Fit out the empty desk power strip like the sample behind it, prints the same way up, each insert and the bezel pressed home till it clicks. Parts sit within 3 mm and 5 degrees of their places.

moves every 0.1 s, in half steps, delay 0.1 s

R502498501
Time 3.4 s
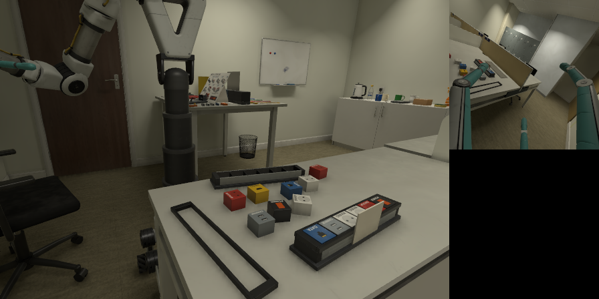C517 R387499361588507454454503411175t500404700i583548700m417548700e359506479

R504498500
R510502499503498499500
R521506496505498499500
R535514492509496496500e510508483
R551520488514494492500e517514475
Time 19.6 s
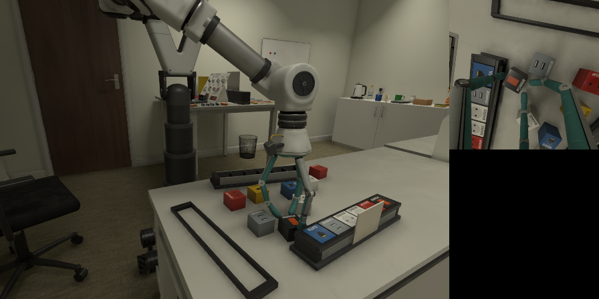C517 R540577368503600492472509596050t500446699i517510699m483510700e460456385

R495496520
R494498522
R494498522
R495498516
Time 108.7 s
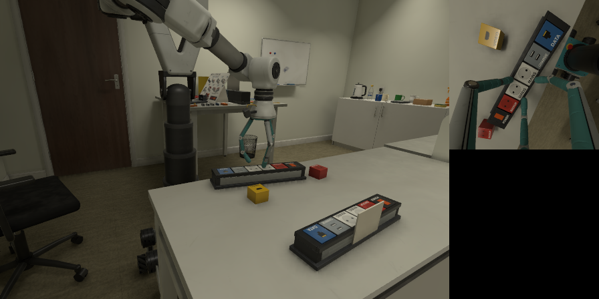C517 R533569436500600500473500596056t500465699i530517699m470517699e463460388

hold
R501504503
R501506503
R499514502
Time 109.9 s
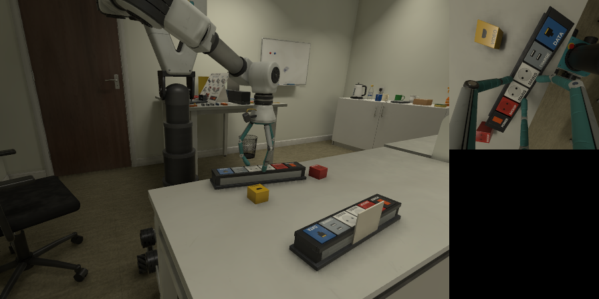C517 R533572436500600500473500596059t500464699i533518697m470518698e464463389

R499530502t500506499i494497501m505497501
R499500502t500499500i499500502m499500502e496492495
R499466502498500499500t500488500i509506502m489506502e493470489
R499434502498500492500t500481500i516510501m482510501e481452477
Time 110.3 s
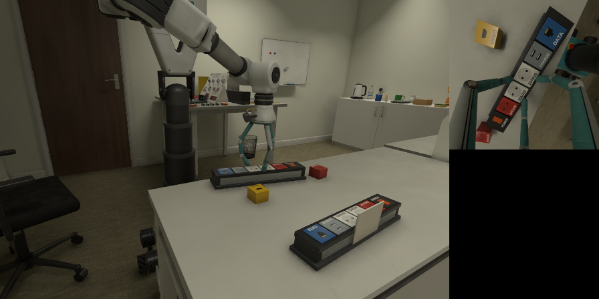C517 R533572436500600500473499596059t500464699i532518699m469518699e464461389

R498410503496500484500t500482500i515509500m484509500e467446469
R491404504492500474500
R491404504490500469500
R491416504491500464500
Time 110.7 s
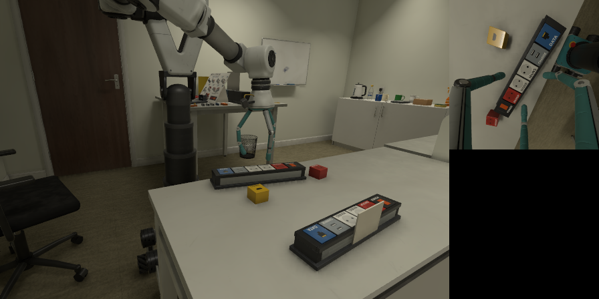C517 R533557436511599497473506596099t500444699i548528699m452528699e457452383

R493430505490500466500
R495452504493500473500
R498468503495500481500
R501484503
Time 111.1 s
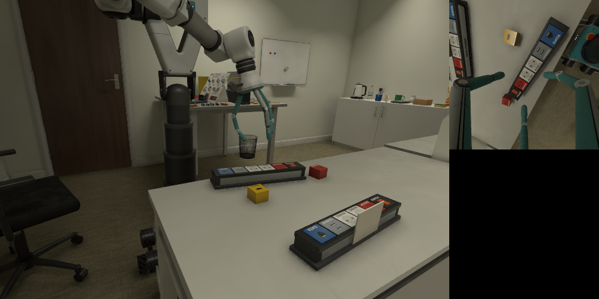C517 R533545435530595492475516596099t500443699i548528699m452528699e449450379

hold
hold
R502498504
hold
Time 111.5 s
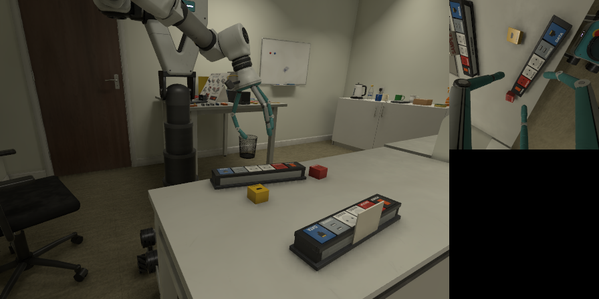C517 R533543435533594491476517595099t500443699i548528699m452528699e448450379

hold
hold
hold
hold
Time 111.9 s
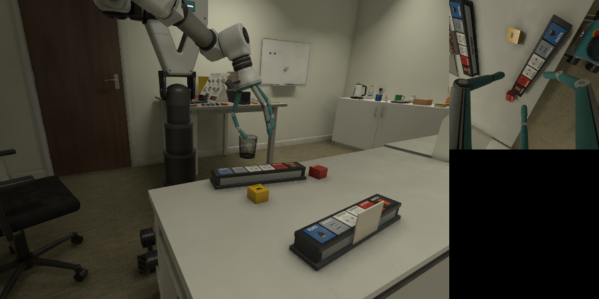C517 R533543436533594491476517595099t500443699i548528699m452528699e449450379

hold
hold
hold
hold
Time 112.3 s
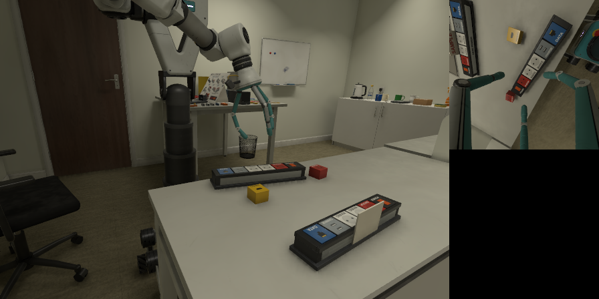C517 R533543436533594491476517595099t500443699i548528699m452528699e449450379

done
